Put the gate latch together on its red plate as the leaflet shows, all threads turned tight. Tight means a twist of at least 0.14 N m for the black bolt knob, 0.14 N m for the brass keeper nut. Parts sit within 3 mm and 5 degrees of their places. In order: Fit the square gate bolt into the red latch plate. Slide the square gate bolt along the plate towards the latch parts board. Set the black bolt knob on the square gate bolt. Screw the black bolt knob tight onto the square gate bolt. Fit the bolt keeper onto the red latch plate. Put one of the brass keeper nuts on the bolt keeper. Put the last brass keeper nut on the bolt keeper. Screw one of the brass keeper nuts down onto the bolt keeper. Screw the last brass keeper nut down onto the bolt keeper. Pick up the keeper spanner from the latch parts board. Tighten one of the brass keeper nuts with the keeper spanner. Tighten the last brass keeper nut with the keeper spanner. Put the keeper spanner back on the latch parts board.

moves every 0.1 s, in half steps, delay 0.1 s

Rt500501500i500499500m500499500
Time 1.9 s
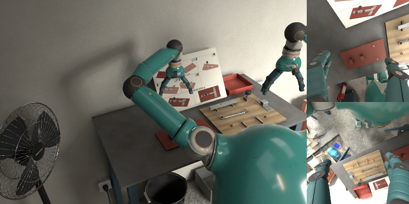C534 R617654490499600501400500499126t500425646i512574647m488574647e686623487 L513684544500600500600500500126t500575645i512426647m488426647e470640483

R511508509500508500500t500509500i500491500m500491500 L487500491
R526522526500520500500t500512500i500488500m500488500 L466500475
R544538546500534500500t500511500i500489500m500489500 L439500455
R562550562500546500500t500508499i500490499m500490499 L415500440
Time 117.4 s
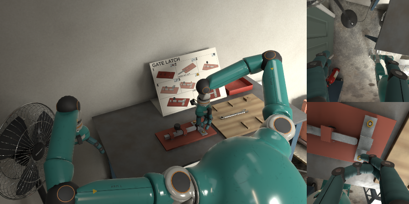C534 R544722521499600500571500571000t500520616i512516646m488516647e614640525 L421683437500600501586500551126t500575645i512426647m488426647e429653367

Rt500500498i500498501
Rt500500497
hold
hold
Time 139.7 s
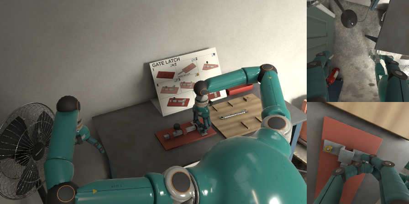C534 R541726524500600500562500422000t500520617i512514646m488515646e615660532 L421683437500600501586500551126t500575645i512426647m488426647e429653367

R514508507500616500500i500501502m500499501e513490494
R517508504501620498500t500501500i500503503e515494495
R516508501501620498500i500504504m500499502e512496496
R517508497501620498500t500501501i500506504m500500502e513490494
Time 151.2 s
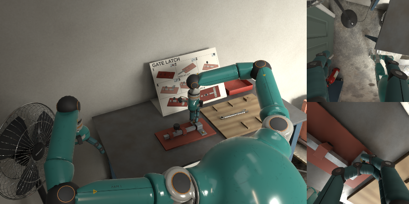C534 R533725539500600501556499583000t500521615i512515646m488515647e606654531 L421684437500600501586500551126t500575645i512426647m488426647e429653367

R492510509498608499500e487492498
R496500507498568499500
R502490504500518500500
R517478507499458502500t500500505i500498500m500499499
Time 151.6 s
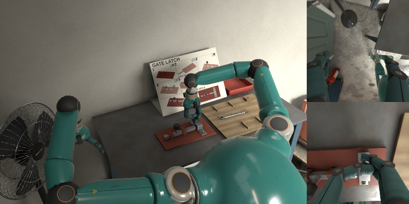C534 R531725540501600500593500536000t500521615i512517647m488516648e604652531 L420684437500600501586500551126t500575645i512426647m488426647e429653367

R527472510499416502500t500499506i500496499
R521484509499436502500t500499506i500497499
R507496504500476500500
Rt500500501
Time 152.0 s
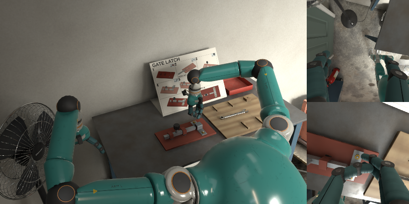C534 R535721542500600500571500571000t500520619i512515647m488515647e609653531 L421683437500600501586500551126t500575645i512426647m488426647e429653367

R500500500t500500499
R500500500500492500500t500500498
R498500496499452502500t500501496e500500500
R497502493499408502500t500501495
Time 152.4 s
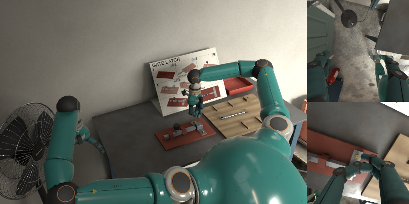C534 R535721542500600500565500576000t500520619i512515647m488515647e609653531 L421683437500600501586500551126t500575645i512426647m488426647e429653367

R498504492500386500500
R501504491500382500500e501510503
R505502492499384502500e504504501
R510502492499384502500
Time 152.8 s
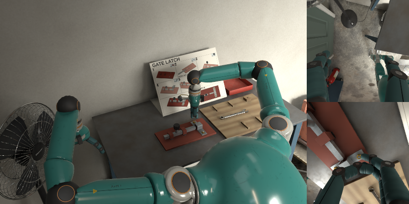C534 R535721541500600500499500600000t500520615i512515647m488515647e609655531 L421684437500600501586500551126t500575645i512426647m488426647e429653367

R512502496499384502500
R513504502498382499500t500500501
R512504508500382500500e512508500
R507504512499384502500t500500502e507504500
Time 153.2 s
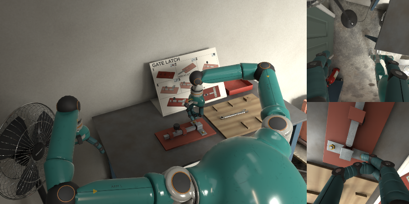C534 R538722540500600500416500554000t500520615i512515647m488515647e612657532 L421683437500600501586500551126t500575645i512426647m488426647e429653367

R503502514499384502500
R502502516500382500500t500500502
R497502515500382500500t500500503
R493504514500382500500e491508503
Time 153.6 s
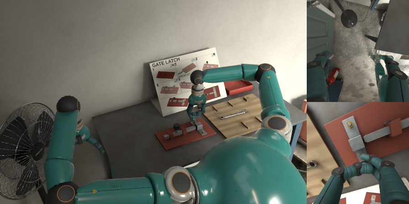C534 R538722543500600500404500471000t500521617i512515647m488515647e612660532 L421684437500600501586500551126t500575645i512426647m488426647e429653367

R491504511500382500500t500499504e486504503
R489502509499382502500e488508504
R487504506497382501500t500500499e487514506
R487504506500390500500e486510503
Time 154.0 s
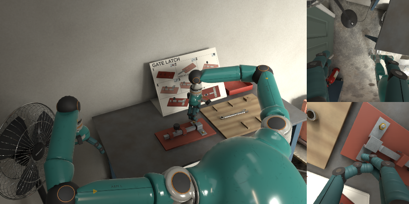C534 R536723545500600500461500408000t500520619i512515647m488515647e610662533 L420684437500600501586500551126t500575645i512426647m488426647e429653367

R492516502500430500500t500500499
R498522499500480500500t500500499
R506518499502546501500t500501497
R514510497503596499500t500501496
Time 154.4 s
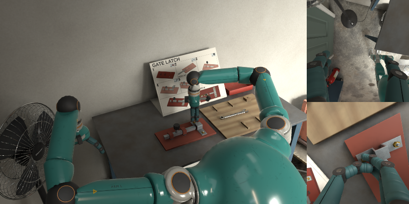C534 R535725545500600500496500400000t500520618i512514646m488515646e609664533 L421683437500600501586500551126t500575645i512426647m488426647e429653367

R515510495501618498500i500501501m500499501e513492499
R514510493499622497500i500502502e513490494
R511510491501624498500i500503503m500499502e509492497
R510510488501624498500i500505504e509492497
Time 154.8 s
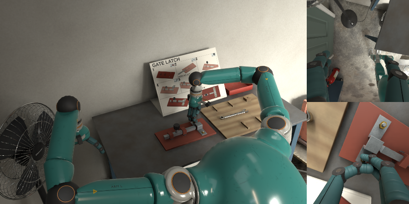C534 R537725544499600500423500437000t500520616i512513646m488514646e612662533 L421684437500600501586500551126t500575645i512426647m488426647e429653367

R506510487499622497500t500501499i500506504m500501502e507492497
R503512485499624497500e501494498
R500512486499624497500e498494499
R497512486499622497500e493496500
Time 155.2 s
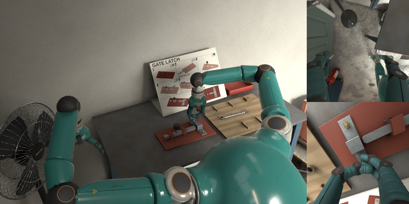C534 R538725541499600500402499521000t500520616i512513647m488514647e613659532 L421684437500600501586500551126t500575645i512426647m488426647e429653367

R492512487499624497500e486492500
R489512491499622497500e486492500
R488512492499624497500e483494501
R486512496499622497500e483494501
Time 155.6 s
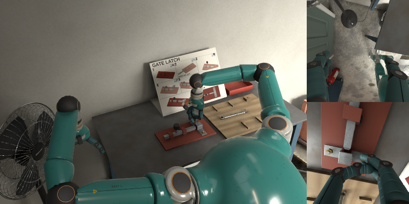C534 R537725539499600500446499584000t500520615i512513647m488514648e611658532 L421683437500600501586500551126t500575645i512426647m488426647e429653367

R484512499498624499500e480496501
R484514502498622499500e483496501
R487514506498622499500e478494500
R487512508498616499500
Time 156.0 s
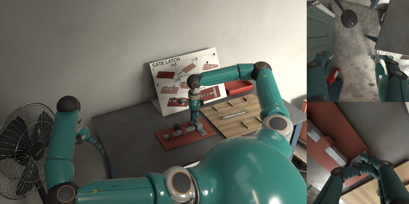C534 R533725538500600500542500591000t500520615i512513648m488515648e606655532 L421684437500600501586500551126t500575645i512426647m488426647e429653367

R493502507500574500500
R499490504500520500500
R513480513500458500500t500500503i500500497m500499498
R522474521499418502500t500500504m500499496
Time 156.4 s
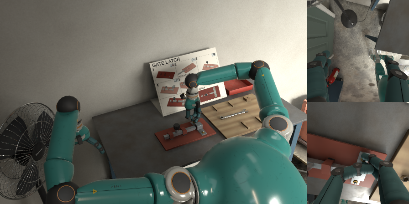C534 R532724540500600500572500569000t500521615i512518650m488516648e607654531 L420684437500600501586500551126t500575645i512426647m488426647e429653367

R518484517499436502500t500500505i500497497m500499497
R506494506500474500500m500500499
Rt500500499m500500501
hold
